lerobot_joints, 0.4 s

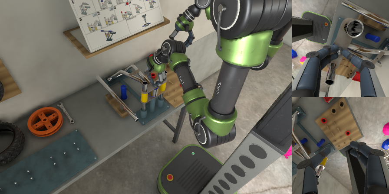R joints -6 -3 122 30 -92 137, 455 -127 304, 0 0 -100, -54 -84 0, 48, tips 0 -33 145, 12 32 146, -12 32 146. L joints -25 -16 122 -23 -74 -144, 398 119 231, -1 1 -100, 98 19 -1, 8, tips 0 13 145, 12 -13 146, -12 -12 146. Torso joints 833. Base. Camera -62 656 960, 44 -46 -77, -69 -72 4
{"right_j1.pos": -6.0, "right_j2.pos": -2.6, "right_j3.pos": 122.2, "right_j4.pos": 30.0, "right_j5.pos": -91.8, "right_j6.pos": 137.0, "right_grip.pos": 38, "right_thumb_x.pos": 0.0, "right_thumb_y.pos": -33.4, "right_thumb_z.pos": 145.2, "right_index_x.pos": 11.5, "right_index_y.pos": 31.9, "right_index_z.pos": 146.5, "right_middle_x.pos": -11.5, "right_middle_y.pos": 32.2, "right_middle_z.pos": 146.2, "left_j1.pos": -25.2, "left_j2.pos": -15.5, "left_j3.pos": 121.7, "left_j4.pos": -23.5, "left_j5.pos": -73.8, "left_j6.pos": -144.2, "left_grip.pos": 7, "left_thumb_x.pos": 0.0, "left_thumb_y.pos": 13.0, "left_thumb_z.pos": 144.5, "left_index_x.pos": 11.5, "left_index_y.pos": -12.9, "left_index_z.pos": 145.8, "left_middle_x.pos": -11.5, "left_middle_y.pos": -12.0, "left_middle_z.pos": 145.5, "t1.pos": 833.1, "forward.pos": 0.0, "left.pos": 0.0, "turn_left.pos": 0.0}

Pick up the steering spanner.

{"right_j1.pos": -6.0, "right_j2.pos": -2.6, "right_j3.pos": 122.2, "right_j4.pos": 30.0, "right_j5.pos": -91.8, "right_j6.pos": 137.0, "right_grip.pos": 38, "right_thumb_x.pos": 0.0, "right_thumb_y.pos": -33.6, "right_thumb_z.pos": 145.3, "right_index_x.pos": 11.5, "right_index_y.pos": 32.0, "right_index_z.pos": 146.4, "right_middle_x.pos": -11.5, "right_middle_y.pos": 32.1, "right_middle_z.pos": 146.3, "left_j1.pos": -20.6, "left_j2.pos": -17.2, "left_j3.pos": 122.9, "left_j4.pos": -8.7, "left_j5.pos": -66.8, "left_j6.pos": -167.2, "left_grip.pos": 17, "left_thumb_x.pos": 0.0, "left_thumb_y.pos": 19.6, "left_thumb_z.pos": 145.2, "left_index_x.pos": 11.5, "left_index_y.pos": -18.5, "left_index_z.pos": 146.5, "left_middle_x.pos": -11.5, "left_middle_y.pos": -18.7, "left_middle_z.pos": 146.1, "t1.pos": 833.1, "forward.pos": 0.0, "left.pos": 0.0, "turn_left.pos": 0.0}
